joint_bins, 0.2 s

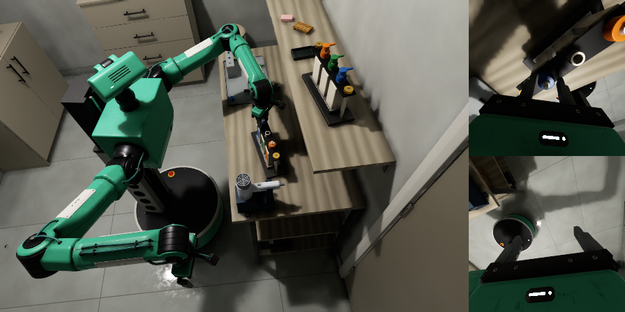R joints 18 116 -7 105 117 -95 10, 403 -565 331, 0 0 -100, 0 -100 0, 110. L joints 103 36 -99 103 -80 87 -144, 569 144 168, -1 0 -100, -49 -87 0, 43. Torso joints 528. Base. Camera 650 -773 1250, -15 55 -82, 99 11 -10

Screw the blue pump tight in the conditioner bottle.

128 128 128 128 128 128 128 255 131 128 124 128 131 125 202 100 128 128 128 128
